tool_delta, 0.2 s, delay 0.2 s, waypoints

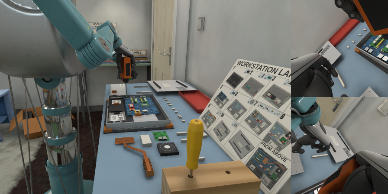R -103 173 1016, 1 100 2, 77 -2 63, 36, tips 15 20 124, 21 70 125, 4 71 125. L -107 258 1151, 0 100 0, -100 0 -8, 28, tips 16 -17 107, 16 -77 107, 6 -44 74. Base. Camera 348, 0 30 95, 100 0 0

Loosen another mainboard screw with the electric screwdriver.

R498499508501500501486t503529491i500480494m500490497 L500498499500501501499t500500500i500500500m500500500 B500501500
